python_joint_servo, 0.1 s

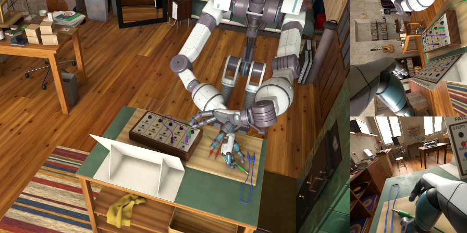R joints 60 17 -78 79 6 -44 117, 782 167 839, 23 64 -74, 95 -32 2, 28, tips 23 19 146, 26 81 135, 9 54 93. L joints 86 6 -28 27 91 -80 -144, 993 13 1184, 66 -53 -53, 63 78 1, 119, tips 21 14 152, 30 -130 154, 6 -130 154. Torso joints 553. Base. Camera 1869 211 2044, -71 -26 -66, -38 92 4
right.servo_j([1.052, 0.294, -1.359, 1.382, 0.106, -0.774, 2.044])
right.gripper.move(0.028)
right.move_thumb(0.023, 0.019, 0.146)
right.move_index(0.026, 0.081, 0.135)
right.move_middle(0.009, 0.054, 0.093)
left.servo_j([1.507, 0.110, -0.493, 0.470, 1.596, -1.388, -2.517])
left.gripper.move(0.119)
left.move_thumb(0.021, 0.014, 0.152)
left.move_index(0.030, -0.130, 0.154)
left.move_middle(0.006, -0.130, 0.154)
torso.move(0.553)
base.move(0.000, 0.000, 0.000)

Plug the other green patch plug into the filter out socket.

right.servo_j([1.046, 0.301, -1.359, 1.399, 0.110, -0.785, 2.041])
right.gripper.move(0.022)
right.move_thumb(0.025, 0.027, 0.133)
right.move_index(0.026, 0.081, 0.136)
left.servo_j([1.507, 0.110, -0.493, 0.470, 1.596, -1.388, -2.516])
